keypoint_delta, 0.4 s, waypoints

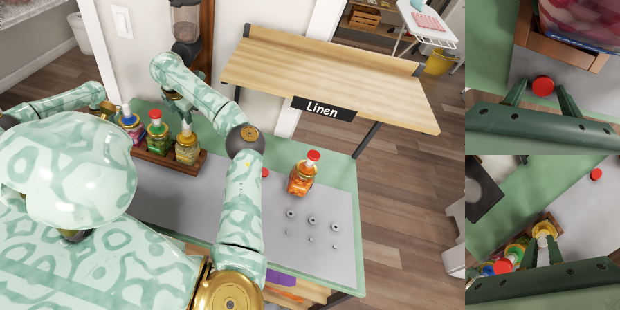R -94 559 630, 17 97 20, 76 1 -65, 20. L -427 779 737, 0 100 0, -20 0 -98, 61. Base. Camera 802, 8 75 65, 99 -11 0

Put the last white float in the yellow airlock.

R501504500514501487485500513 L500499499501501500501500500 B500500500
